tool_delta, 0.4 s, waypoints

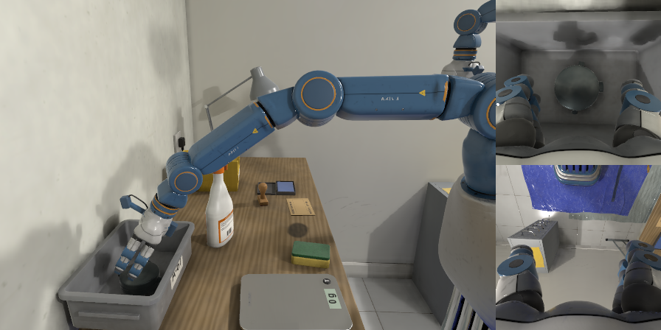R 643 150 1051, 0 100 0, -100 0 6, 115, tips 0 -72 116, 15 70 117, -15 70 117. L -248 428 659, -52 85 1, 3 0 100, 112, tips 0 68 117, 15 -67 118, -15 -67 118. Camera 520, 0 32 95, 100 1 0

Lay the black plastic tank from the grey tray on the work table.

R500500500 L468498551500499500501t500501499i500499500m500499500
